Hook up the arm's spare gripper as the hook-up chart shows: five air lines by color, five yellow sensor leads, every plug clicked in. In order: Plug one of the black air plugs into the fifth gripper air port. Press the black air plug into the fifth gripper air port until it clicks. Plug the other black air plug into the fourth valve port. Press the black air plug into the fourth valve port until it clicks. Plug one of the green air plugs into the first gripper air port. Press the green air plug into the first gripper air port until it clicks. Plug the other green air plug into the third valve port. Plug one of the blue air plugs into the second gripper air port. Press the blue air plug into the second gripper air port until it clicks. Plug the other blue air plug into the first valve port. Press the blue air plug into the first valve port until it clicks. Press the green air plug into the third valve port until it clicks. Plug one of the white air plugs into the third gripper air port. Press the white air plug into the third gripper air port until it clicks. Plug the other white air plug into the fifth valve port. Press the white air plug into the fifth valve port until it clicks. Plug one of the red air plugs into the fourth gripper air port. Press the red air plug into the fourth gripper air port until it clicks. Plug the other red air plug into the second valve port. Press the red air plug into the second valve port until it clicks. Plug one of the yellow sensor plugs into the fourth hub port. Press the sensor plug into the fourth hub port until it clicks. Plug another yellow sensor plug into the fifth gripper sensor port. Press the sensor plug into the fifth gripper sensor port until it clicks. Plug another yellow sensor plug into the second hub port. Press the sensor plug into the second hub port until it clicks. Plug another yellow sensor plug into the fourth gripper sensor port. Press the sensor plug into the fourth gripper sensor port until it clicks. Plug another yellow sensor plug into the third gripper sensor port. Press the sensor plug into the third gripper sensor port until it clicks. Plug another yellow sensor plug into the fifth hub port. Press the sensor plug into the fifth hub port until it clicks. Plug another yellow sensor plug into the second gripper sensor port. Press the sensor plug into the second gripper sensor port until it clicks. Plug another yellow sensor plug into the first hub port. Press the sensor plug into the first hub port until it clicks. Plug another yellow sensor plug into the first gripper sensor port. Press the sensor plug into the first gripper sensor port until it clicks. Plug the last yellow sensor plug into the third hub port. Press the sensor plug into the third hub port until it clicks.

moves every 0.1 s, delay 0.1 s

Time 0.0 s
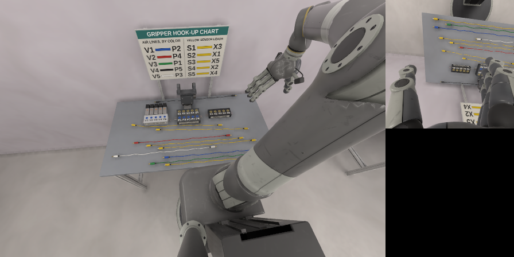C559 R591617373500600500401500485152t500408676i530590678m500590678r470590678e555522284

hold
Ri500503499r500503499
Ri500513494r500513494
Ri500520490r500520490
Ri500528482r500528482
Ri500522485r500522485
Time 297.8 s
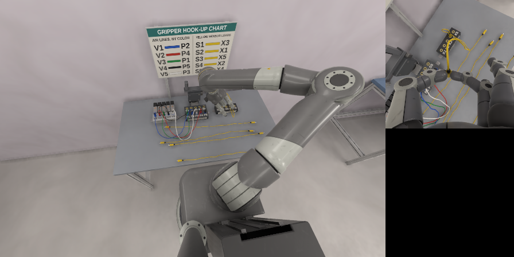C559 R539660398532587537562511422005t500483658i530594676m500511661r470595677e598571328

R481537535505494491500e471529540
R482537535506493491500e470531536
R483537534506493491500e470533532
R485537530505494491500e472534528
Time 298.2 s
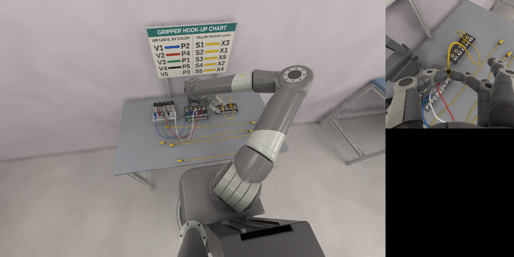C559 R530678415541578548571506430005t500483658i530595676m500511661r470595677e585584346

R487536525504495492500e474532523
R490534520504495493500e477530518
R492533515504495493500e481529514
R495529510504496494500e486525510
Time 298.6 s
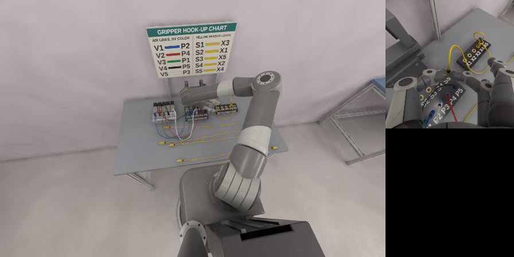C559 R525692426546570555576501435005t500483658i530595676m500511661r470595677e573598356

R496525508503497496500e489520507
R498518506502497497500e491515505
R499512503501498498500e497510502
R499505501t500517489i500499501m500475483r500499500
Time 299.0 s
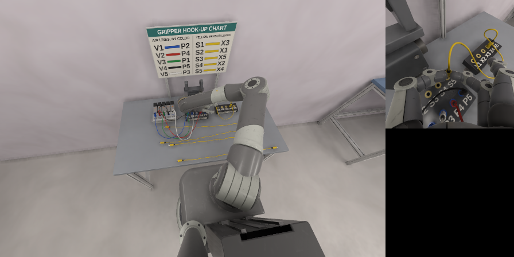C559 R523704431548563561580497440005t500483658i530595676m500511661r470595677e567607360

Rt500514491i500497502m500480487r500497501
R500500500t500510493i500495502m500485491r500496501
Rt500509494i500497501m500487493r500498501
Ri500500499r500501500
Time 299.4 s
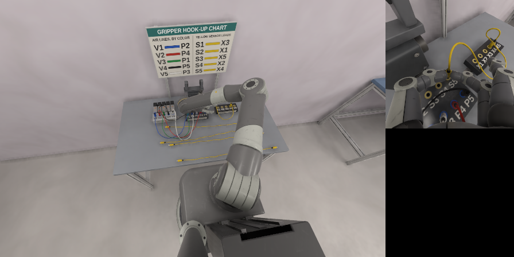C559 R522705432548563561580497440005t500483658i530592677m500511661r470592677e566608360

Ri500503499r500502499
R500501500
R500503500501500500500
R500505500502500500500
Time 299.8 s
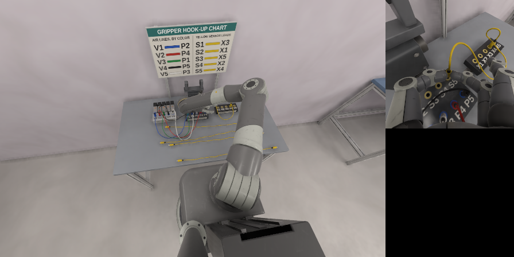C559 R522706432548563561580497440005t500483658i530593677m500511661r470593677e566608360

R500507500502500500500
R500507500t500510495i500501500m500485491r500501500
R500507500
R500507500
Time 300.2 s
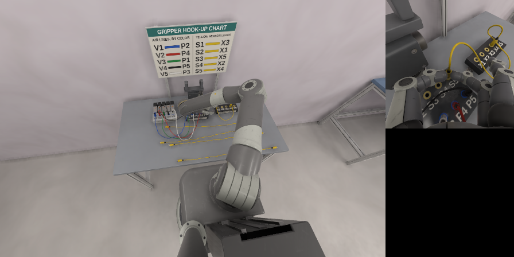C559 R522708432548561563580498440005t500483658i530594677m500511661r470593677e566610361

R500507500t500511493m500482489
R501506500t500513492m500480487
Rt500515491m500477485
Rt500517490m500475483
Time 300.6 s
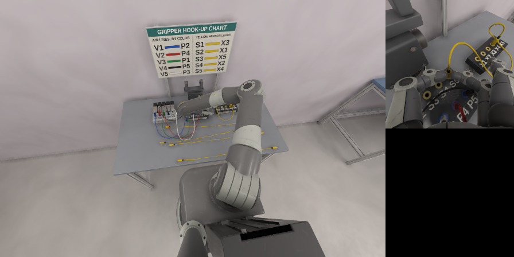C559 R522709432548561563580498440005t500483659i530595677m500511661r470594677e565611361

Rt500518489m500473481
Rt500519488m500472480
R501503499t500517489i500503498m500474482r500503498
R501501499t500508494i500514492m500487490r500515492
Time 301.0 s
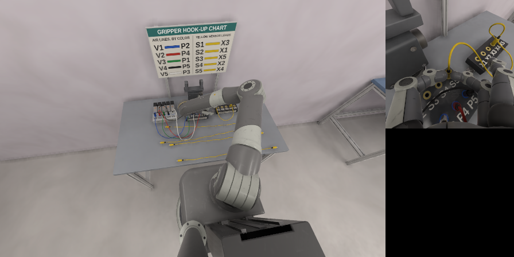C559 R522709432548561563580498441005t500483659i530595677m500511661r470594677e565611361

R501500500499500500500t500498498i500523486m500503497r500522487
R502499501497500501500t500495499i500518489m500509499r500521486
R502498502495500503500t500494500i500516489m500511500r500516489
R503497504492501505500i500511491m500509501r500511492e511497496
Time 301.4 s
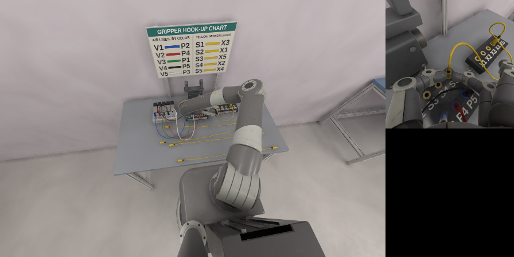C559 R522709432547564561580497441011t500481657i530615665m500515659r470615664e566610361

R502497505492501505500t500498500m500503500r500507494e511499496
R502498503494500504500e508499497
R501499501496500502500i500504496m500499500
Rr500503497
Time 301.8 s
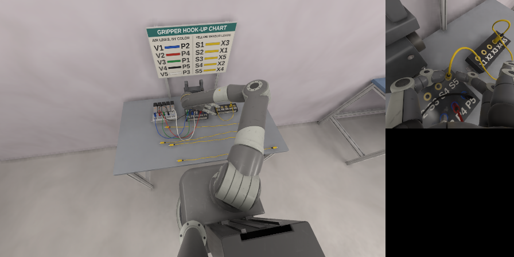C559 R523709433544572554580496440020t500477658i530621661m500521660r470621660e570609359

Rr500503497
Rr500503497
hold
R500500500r500503497
Rt500504500i500503497m500496500r500506494
Rt500505500
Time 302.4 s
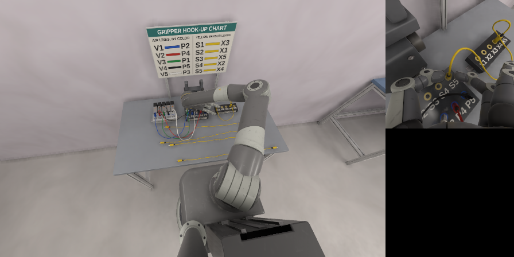C559 R523709433543573553580496440019t500478658i530621660m500520660r470618663e570609359

R499500500m500496500
Rt500504500m500496500
Rt500503500m500496500
Rt500503500m500496500
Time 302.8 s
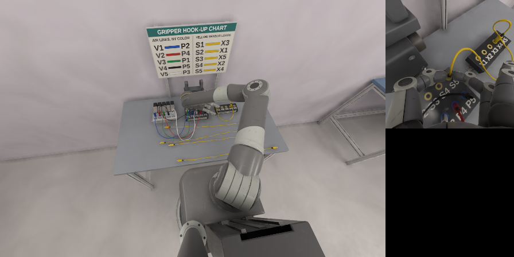C559 R523709433543573553580496440009t500482658i530620661m500515660r470619662e570609359

Rt500499500m500499500
R500501499t500504497i500502498m500492495r500504497
R500503499t500509494i500499501m500484490r500501500
R500505500t500514491i500495504m500478485r500496503
R500507500t500514491i500493505m500478485r500492507
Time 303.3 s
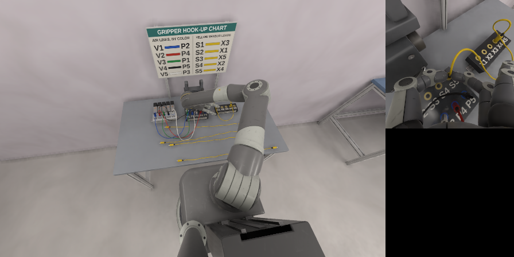C559 R523709433543573553580496440006t500483657i530618663m500513659r470620661e570609359

R501510499t500515491i500493506m500476485r500492506
R501512499i500492505r500494504
R501512499i500493505r500495503
R501509500i500496502r500494504
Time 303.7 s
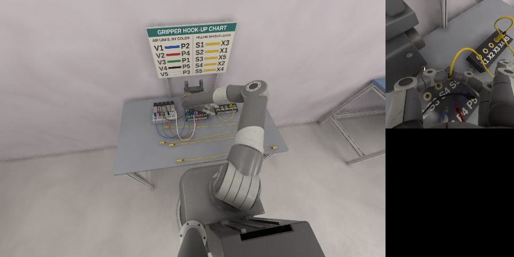C559 R523711434543573553580496440006t500484656i530609670m500513659r470610668e569610360

R501506499r500494504e503504499
R501502499e503503499
R501500499
R501498499
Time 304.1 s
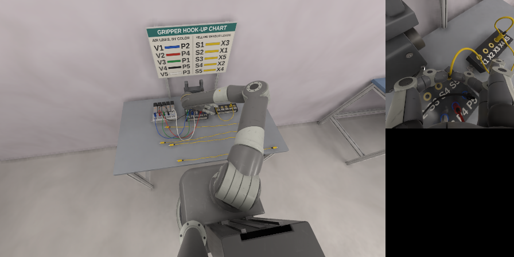C559 R523711433543573553580496440006t500484657i530602674m500513659r470604673e570610359

hold
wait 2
Rt500508495i500503498m500487492
Rt500500499i500501500m500499500
Rt500498500m500501500
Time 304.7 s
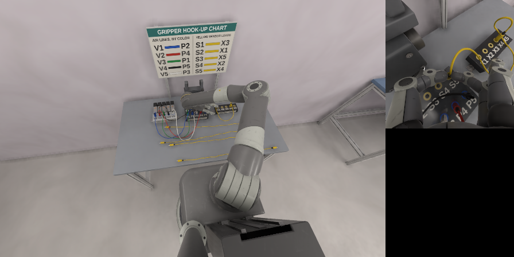C559 R523710433543573553580496440005t500484657i530602674m500512659r470604673e570610359

Rt500497500m500503500
Rt500496500m500504500
Rt500492500i500507496m500509500r500506496
Ri500513491r500511492
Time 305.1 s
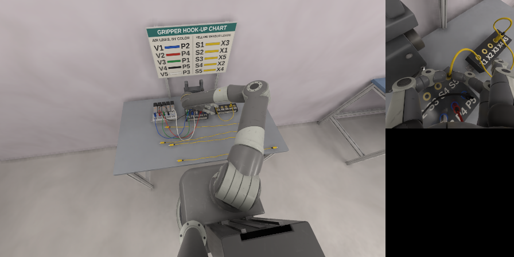C559 R523710433543573553580496440012t500480657i530603674m500516660r470604673e570610359

Rt500496500i500515489r500515489
Ri500514489r500515489
Ri500511491r500511491
R499500500t500500501
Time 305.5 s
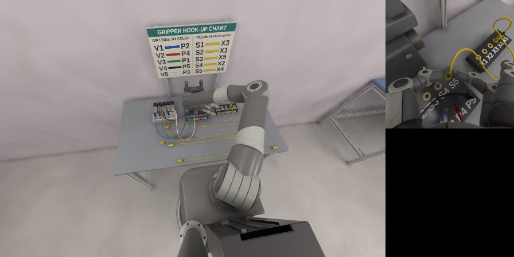C559 R523710433543573553580496440024t500475657i530619662m500522660r470620661e570610359

R499499499i500504496r500503497
R497497497i500502498r500502498
R496495495
R493491491
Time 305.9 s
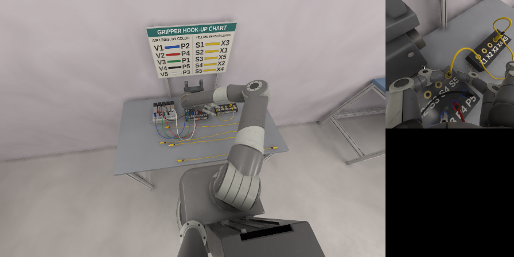C559 R522709432543573553580496440024t500475658i530624657m500523660r470624657e570609359

R490487488
R488481486e496486500
R488475485e496482499
R490470485e498476497
